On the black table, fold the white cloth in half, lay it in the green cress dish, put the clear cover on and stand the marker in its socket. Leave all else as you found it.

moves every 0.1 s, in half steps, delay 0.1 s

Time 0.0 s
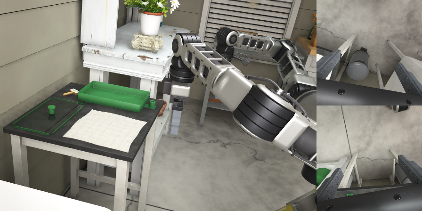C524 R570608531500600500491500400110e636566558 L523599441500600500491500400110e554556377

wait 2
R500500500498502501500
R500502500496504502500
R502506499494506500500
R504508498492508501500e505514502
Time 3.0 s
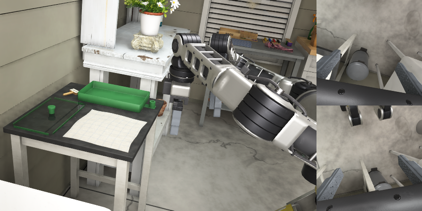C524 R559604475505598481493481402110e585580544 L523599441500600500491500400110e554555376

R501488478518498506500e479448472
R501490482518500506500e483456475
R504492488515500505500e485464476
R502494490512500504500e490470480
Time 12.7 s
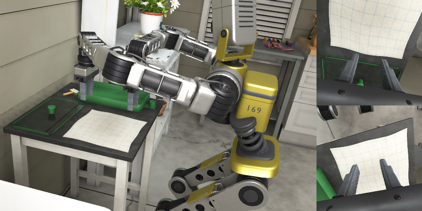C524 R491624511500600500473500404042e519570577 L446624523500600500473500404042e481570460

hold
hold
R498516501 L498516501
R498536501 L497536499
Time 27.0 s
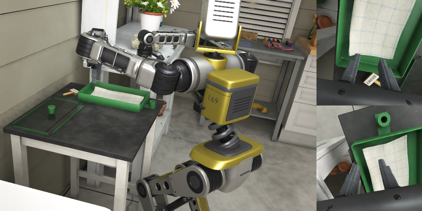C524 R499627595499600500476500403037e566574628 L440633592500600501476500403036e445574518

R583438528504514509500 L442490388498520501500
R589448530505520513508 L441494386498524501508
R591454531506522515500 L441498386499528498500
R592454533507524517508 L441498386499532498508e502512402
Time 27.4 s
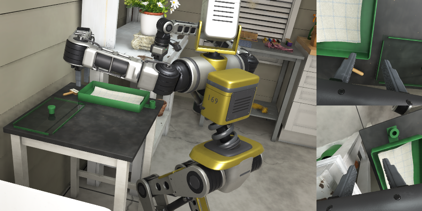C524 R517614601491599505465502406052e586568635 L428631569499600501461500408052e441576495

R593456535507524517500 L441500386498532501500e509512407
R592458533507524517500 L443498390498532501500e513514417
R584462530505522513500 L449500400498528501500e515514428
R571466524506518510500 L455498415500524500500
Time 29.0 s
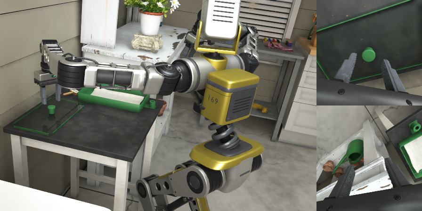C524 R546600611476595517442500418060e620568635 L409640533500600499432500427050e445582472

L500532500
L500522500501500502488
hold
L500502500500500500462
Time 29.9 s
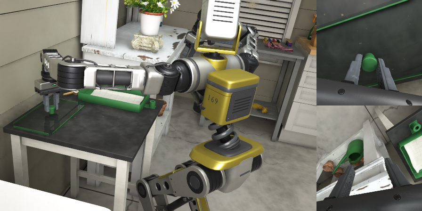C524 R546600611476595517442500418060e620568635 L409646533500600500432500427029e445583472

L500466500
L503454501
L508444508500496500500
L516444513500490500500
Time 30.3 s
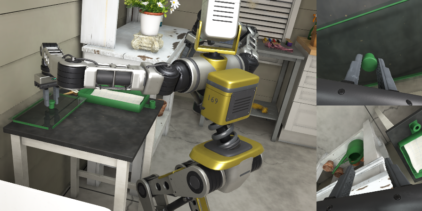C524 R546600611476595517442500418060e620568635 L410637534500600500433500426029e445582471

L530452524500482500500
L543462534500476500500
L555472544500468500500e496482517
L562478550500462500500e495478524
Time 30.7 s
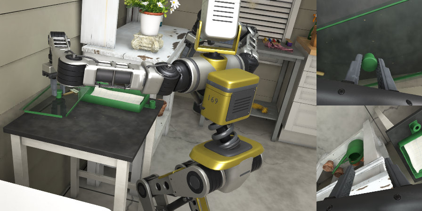C524 R546600611476595517442500418060e620568635 L418629540500600500447499415029e445579474

L562482550500460500500
L559486547502458499500
L554490540502456499500
L545492535499454498500
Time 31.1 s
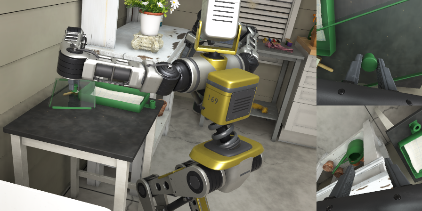C524 R546600611476595517442500418060e620567635 L431626550500600500475500403029e443576479

L539494531499452498500
L537496530500450500500
L536498528500450500500
L535498527502450499500
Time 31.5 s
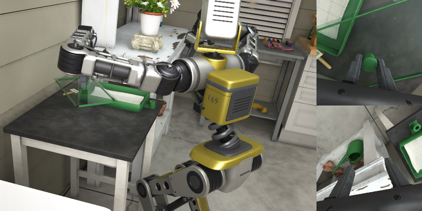C524 R546600611476595517442500418060e620567635 L439625557500600499512499401029e443574485

L535496527502450499500e500486520
L535496527500450500500e500482526
L533496527500452500500
L535498527500452500500
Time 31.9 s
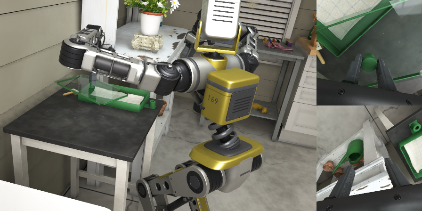C524 R546600611476595517442500418060e620567635 L446625562500600500547500412029e442571490

L536498528500450500500
L533498527500450500500
L530496524500456500500
L526496520500464500500
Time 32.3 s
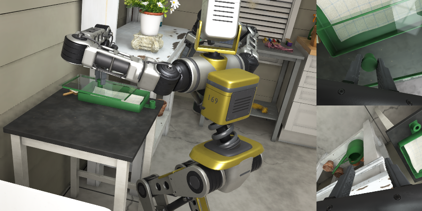C524 R546600611476595517442500418060e620567635 L453625568500600500574499433029e443570497

L520498516502474499500
L513498510502482499500
hold
hold
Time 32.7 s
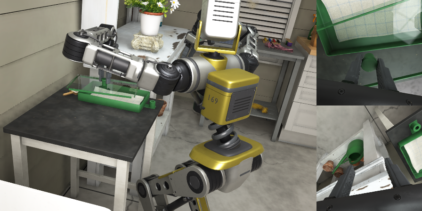C524 R546600611476595517442500418060e620567635 L456624570501600500583500445029e443569499

L500498500500500500500
hold
B500500499
L500500500 B500500489
B500500472
R503500501 L501500502 B500500456
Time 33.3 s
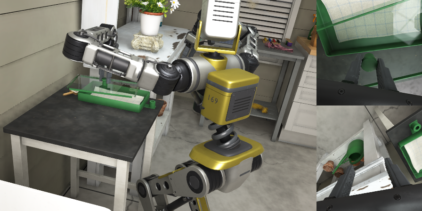C524 R548600612476595518440500420060e624567633 L457624572501600501582500443029e442569503

L503498501498500501500 B500500449
L503498501 B500500454
L500498500 B500500469
B500500487
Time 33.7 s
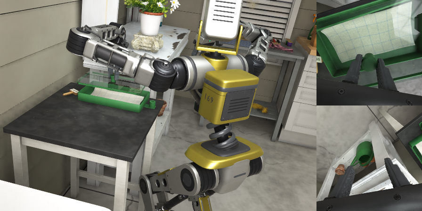C524 R561600614479595521430500429060e638568624 L466624587500600500574499432029e441569520

R497500499 L497500497
hold
hold
hold
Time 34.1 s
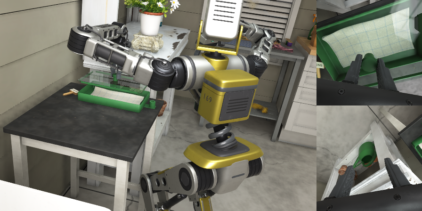C524 R561600613479595521429500429060e638567624 L466625588501600500573499432029e441569520

L500510500
L502524499
L502540499
L503546501
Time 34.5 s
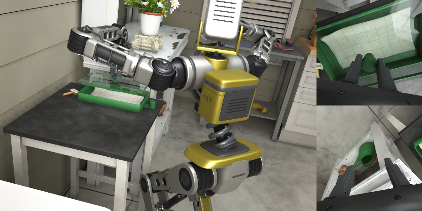C524 R561600613479595521429500429060e638567624 L466628588500600500573499432029e440571520

L503540501
L503530501
L500522500
L500518500
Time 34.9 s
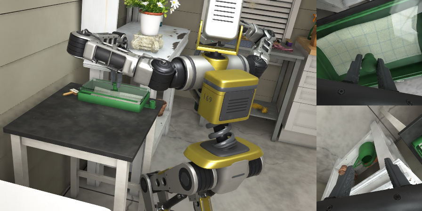C524 R561600613479595521429500429060e638567624 L467636588500600500573499432029e440574521

L500512500
L500506500
L500502500
hold
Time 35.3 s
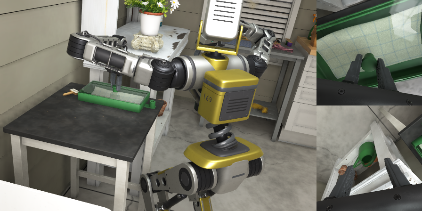C524 R561600613479595521429500429060e638567624 L466638588500600500573499432029e440574521

hold
L500502500500500500510
L500502500500500500504
hold
hold
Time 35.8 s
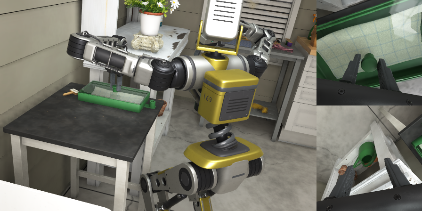C524 R561600613479595521429500429060e638567624 L466639588501600500573499432033e440574521

L500498500500500500522
hold
L500488500
L500476500
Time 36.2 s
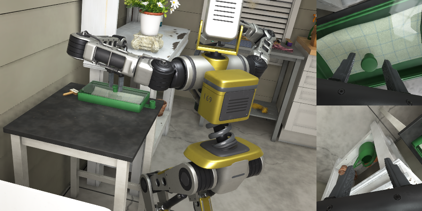C524 R561600613479595521429500429060e638567624 L466638588501600500573499432055e440574521

L494466500500498500495
L483462501
L465468499499498503494
L446480501
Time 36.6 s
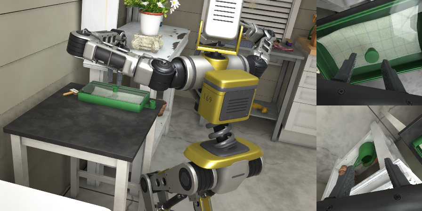C524 R561600613479595521429500429060e638567624 L463631588500600500574500432044e440572520

L425494501497498503494e500498494
L409508501495496504500e499500492
L403514502495496504494
L401518502495498504500
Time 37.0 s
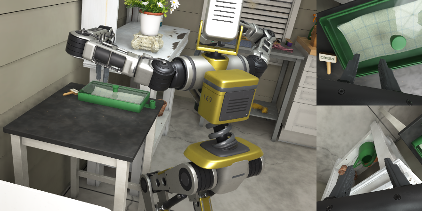C524 R561600613479595521429500429060e638568624 L445631589498600497575500434032e440573518

L399518503495498504494
L399516503496496506500
L405516501498496505500
L416514501498498505500
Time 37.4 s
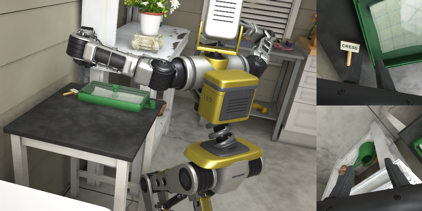C524 R561600613479595521429500429060e638568624 L424635589495600494577500436026e440575522

L434512502497498503500
L456508503
L475504502
L489500500501500502500
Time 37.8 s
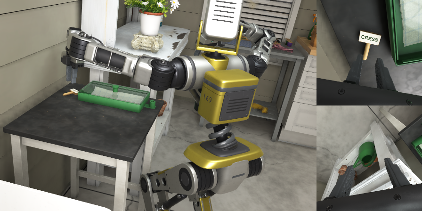C524 R561600613479595521429500429060e638568624 L413636589494600492577500437026e441577526

hold
hold
L501514502
L501528502
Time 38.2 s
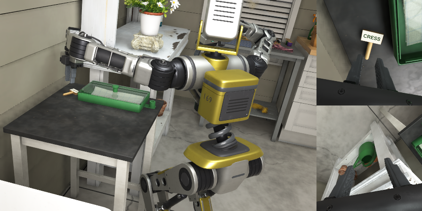C524 R561600613479595521429500429060e638568624 L413638590494600493577500437026e441577526

L503542501
L503550503
L501550502
L499540503
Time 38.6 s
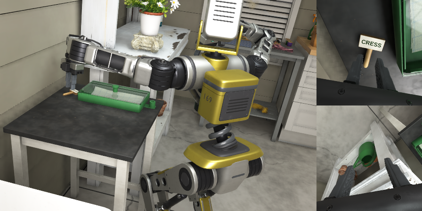C524 R561600613479595521429500429060e638568624 L413647590494600492577500437026e440581527

L500528500
L500520500500500500492e502500504
L500510500
L501502502501500502482
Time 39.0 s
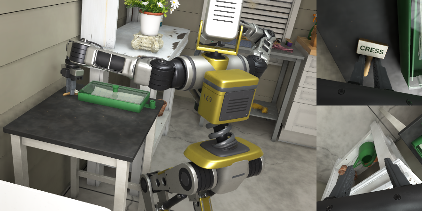C524 R561600613479595521429500429060e638567624 L413652590494600492577500437018e441582528

hold
L500500500500498500500
L501500497500494500500
L503498497500486500500
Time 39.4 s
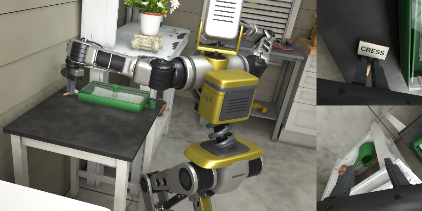C524 R561600613479595521429500429060e638567624 L413652590493599492579501438010e441582527

L503498497500474500500
L504500498500462500500
L504502498500458500500
L501502497500460500500
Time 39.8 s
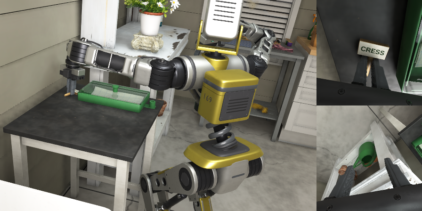C524 R561600613479595521429500429060e638567624 L414652589495599491591501459010e441582528

L501500497500466500500
L502500499500476500500
L500500500500488500500
L500500500500496500540
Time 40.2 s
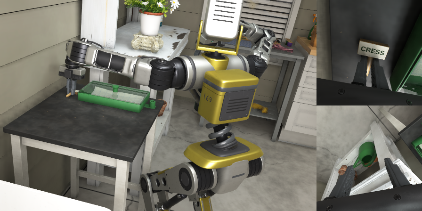C524 R561600613479595521429500429060e638567624 L414652589497599490597501477011e441582528

L500500500500500500540
L501500502500500500537
L500496504494500500500
L500492506488500503500
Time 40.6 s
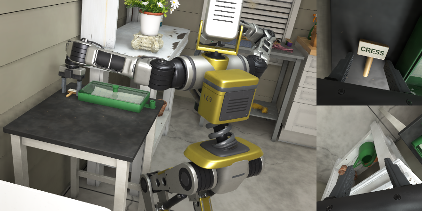C524 R561600613479595521429500429060e638567624 L414651589497599489597500477062e441582530

L503484512478500505500
L504478514474500506500
L505482513476500506500
L501486508483500505500
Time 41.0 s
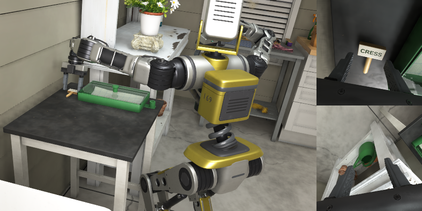C524 R561600613479595521429500429060e638567624 L415648592493596473597500477062e446582541

L500492504490500502500
hold
hold
L501506502
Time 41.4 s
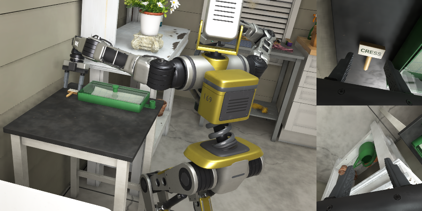C524 R561600613479595521429500429060e638567624 L415647592492595469597500477062e448582545

L502510506
L505516511
L504518514
L503516512
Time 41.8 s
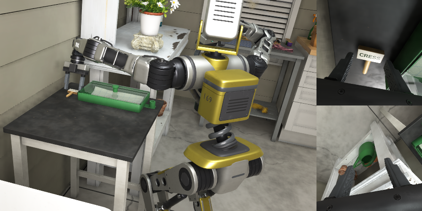C524 R561600613479595521429500429060e638567624 L416650594492595469597500477062e450584547

L503512507500500500494
L502506506
L502502504500502500460
L500500500500502500460
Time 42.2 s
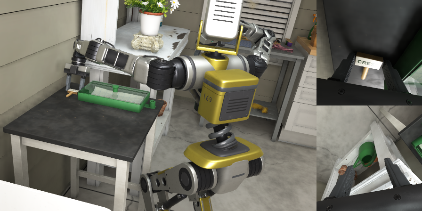C524 R561600613479595521429500429060e638567624 L416651596492595469597500477049e451586549

L499500498500500500490
L497500499500498500490
L500500500500498500490
hold
